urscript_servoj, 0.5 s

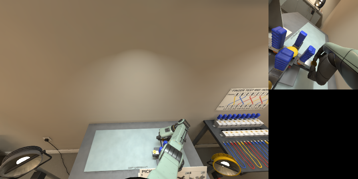R joints 35 40 39 31 -100 -124, 570 -226 108, 0 0 -100, 3 100 0, 7, tips 23 37 128, 24 75 130, 8 52 77, -13 50 69. Torso joints 774. Base. Camera 117 6 1010, 80 5 -60, 7 -100 0
servoj([0.6064, 0.6917, 0.6828, 0.5419, -1.7396, -2.1573])
rq_move(238)
set_thumb([0.023, 0.037, 0.128])
set_index([0.024, 0.075, 0.130])
set_middle([0.008, 0.052, 0.077])
set_ring([-0.013, 0.050, 0.069])
set_torso([0.774])
set_base([0.000, 0.000, 0.0000])

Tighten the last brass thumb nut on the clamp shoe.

servoj([0.6073, 0.6932, 0.6798, 0.5417, -1.7393, -2.1596])
rq_move(228)
set_thumb([0.022, 0.034, 0.128])
set_index([0.025, 0.080, 0.130])
set_middle([0.008, 0.052, 0.081])
set_ring([-0.013, 0.050, 0.072])
